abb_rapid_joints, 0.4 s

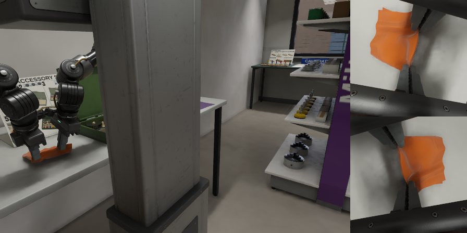R joints 58 12 -112 97 -47 -49 69, 405 -37 48, 30 16 -94, 95 1 31, 3. L joints 61 12 -117 99 -45 -49 74, 402 53 47, 31 -15 -94, -95 -2 -31, 3. Torso joints 946. Base. Camera -398 311 391, 58 -75 -30, -80 -61 -2
T_ROB_R: MoveAbsJ [58.2,12.1,-111.6,96.7,-47.1,-49.5,68.7], vmax, fine, tool0;
T_ROB_R: g_MoveTo 3.5;
T_ROB_L: MoveAbsJ [61.3,12.1,-117.3,98.9,-45.0,-49.3,74.3], vmax, fine, tool0;
T_ROB_L: g_MoveTo 3.5;
Set_torso [946.2];
Set_base [0.0,0.0,0.0];

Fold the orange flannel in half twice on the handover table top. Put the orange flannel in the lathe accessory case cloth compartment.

T_ROB_R: MoveAbsJ [55.5,12.1,-114.6,96.9,-40.9,-53.8,65.3], vmax, fine, tool0;
T_ROB_R: g_MoveTo 0.0;
T_ROB_L: MoveAbsJ [58.4,11.9,-119.9,98.8,-39.7,-54.1,71.6], vmax, fine, tool0;
T_ROB_L: g_MoveTo 0.0;
